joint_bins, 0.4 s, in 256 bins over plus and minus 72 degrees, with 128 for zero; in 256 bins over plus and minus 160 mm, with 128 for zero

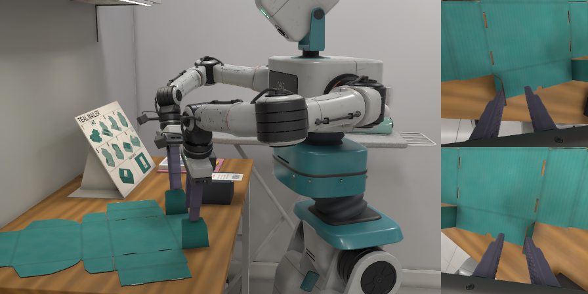R joints 99 58 -107 117 101 -64 53, 398 -167 96, -1 33 -95, 3 -95 -33, 39. L joints 91 39 -98 116 91 -64 78, 391 48 97, 2 -33 -94, 3 -94 33, 39. Torso joints 349. Base. Camera 611 1243 519, -23 -95 -21, -97 24 0

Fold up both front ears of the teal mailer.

124 114 123 127 119 139 141 80 122 113 125 120 119 133 137 80 128 128 128 128
